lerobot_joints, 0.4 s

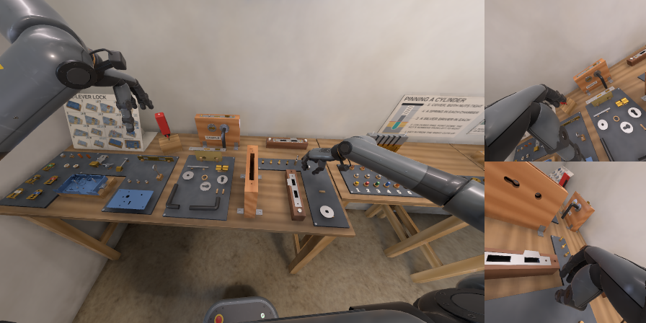R joints 29 76 -40 98 95 -43 -27, 591 -345 74, 4 3 -100, 74 67 5, 24, tips 17 27 124, 25 67 125, 6 67 125, -13 40 66. L joints 50 73 -18 123 70 -96 50, 553 247 389, 0 0 -100, -100 0 0, 96, tips 17 13 122, 29 -106 123, 6 -107 125, -18 -107 121. Torso joints 705. Base. Camera 131 -6 613, 70 -5 -71, -7 -100 0
{"right_j1.pos": 28.9, "right_j2.pos": 76.5, "right_j3.pos": -39.5, "right_j4.pos": 97.7, "right_j5.pos": 95.1, "right_j6.pos": -43.1, "right_j7.pos": -26.6, "right_grip.pos": 25, "right_thumb_x.pos": 16.6, "right_thumb_y.pos": 26.7, "right_thumb_z.pos": 123.8, "right_index_x.pos": 25.3, "right_index_y.pos": 66.9, "right_index_z.pos": 124.6, "right_middle_x.pos": 5.6, "right_middle_y.pos": 66.9, "right_middle_z.pos": 124.8, "right_ring_x.pos": -13.1, "right_ring_y.pos": 40.0, "right_ring_z.pos": 66.5, "left_j1.pos": 50.3, "left_j2.pos": 72.7, "left_j3.pos": -18.5, "left_j4.pos": 122.7, "left_j5.pos": 69.9, "left_j6.pos": -95.9, "left_j7.pos": 50.5, "left_grip.pos": 100, "left_thumb_x.pos": 16.9, "left_thumb_y.pos": 12.7, "left_thumb_z.pos": 121.9, "left_index_x.pos": 29.1, "left_index_y.pos": -106.0, "left_index_z.pos": 123.5, "left_middle_x.pos": 5.6, "left_middle_y.pos": -106.9, "left_middle_z.pos": 124.6, "left_ring_x.pos": -18.0, "left_ring_y.pos": -107.0, "left_ring_z.pos": 121.0, "t1.pos": 705.2, "forward.pos": 0.0, "left.pos": 0.0, "turn_left.pos": 0.0}

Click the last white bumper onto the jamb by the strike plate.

{"right_j1.pos": 33.5, "right_j2.pos": 71.1, "right_j3.pos": -43.4, "right_j4.pos": 89.2, "right_j5.pos": 81.4, "right_j6.pos": -39.4, "right_j7.pos": -7.9, "right_grip.pos": 25, "right_thumb_x.pos": 16.6, "right_thumb_y.pos": 26.5, "right_thumb_z.pos": 123.9, "right_index_x.pos": 25.8, "right_index_y.pos": 66.9, "right_index_z.pos": 124.6, "right_middle_x.pos": 5.6, "right_middle_y.pos": 67.0, "right_middle_z.pos": 124.7, "right_ring_x.pos": -13.3, "right_ring_y.pos": 40.2, "right_ring_z.pos": 66.2, "left_j1.pos": 50.3, "left_j2.pos": 72.7, "left_j3.pos": -18.4, "left_j4.pos": 122.7, "left_j5.pos": 69.9, "left_j6.pos": -95.9, "left_j7.pos": 50.5, "left_grip.pos": 100, "left_thumb_x.pos": 16.9, "left_thumb_y.pos": 12.7, "left_thumb_z.pos": 121.9, "left_index_x.pos": 29.1, "left_index_y.pos": -106.0, "left_index_z.pos": 123.5, "left_middle_x.pos": 5.6, "left_middle_y.pos": -106.9, "left_middle_z.pos": 124.6, "left_ring_x.pos": -18.0, "left_ring_y.pos": -107.0, "left_ring_z.pos": 121.0, "t1.pos": 705.2, "forward.pos": 0.0, "left.pos": 0.0, "turn_left.pos": 0.0}
